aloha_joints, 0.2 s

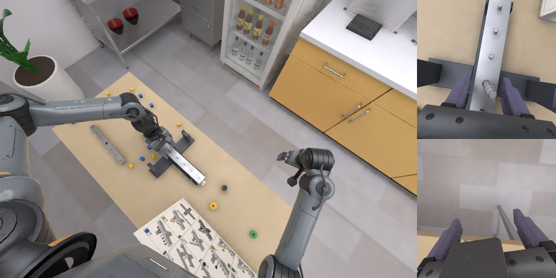R joints 9 -2 1 98 -21 -95 20, 519 -215 964, 21 0 -98, 0 -100 0, 94. L joints 53 66 -89 102 -53 4 -166, 347 290 916, -11 -41 -91, -97 26 0, 52. Torso joints 579. Base. Head 26 69. Camera 210 25 1686, 33 16 -93, 44 -90 0
[0.931, 1.150, -1.555, 1.774, -0.934, 0.068, -2.898, 0.55, 0.164, -0.036, 0.021, 1.703, -0.363, -1.662, 0.341, 1.00, 0.579, 0.000, 0.000, 0.000, 0.456, 1.200]

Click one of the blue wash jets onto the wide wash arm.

[0.971, 1.194, -1.526, 1.846, -0.990, 0.079, -2.856, 0.55, 0.164, -0.036, 0.021, 1.703, -0.363, -1.662, 0.341, 1.00, 0.579, 0.000, 0.000, 0.000, 0.456, 1.200]
